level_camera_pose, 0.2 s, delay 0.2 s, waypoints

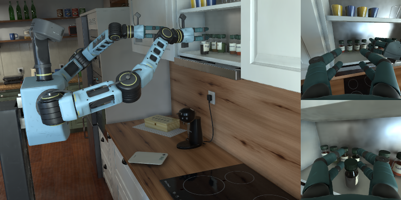R 233 62 1550, 83 -1 56, 56 0 -83, 27, tips 19 -22 131, 19 21 131, -19 23 131, -19 -23 131. L 49 47 1660, 99 7 10, 10 0 -100, 42, tips 19 29 131, 19 -29 131, -19 -29 131, -19 29 131. Camera 1687, -1 22 97, 100 6 0
R558516638583499556556500417027t500500500i500500500m500500500r500500500 L512512665599507510510500400042t500500500i500500500m500500500r500500500

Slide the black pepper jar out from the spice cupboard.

R559516638583499556556500417027i500500501m500483495r500517495 Li500499500m500499500
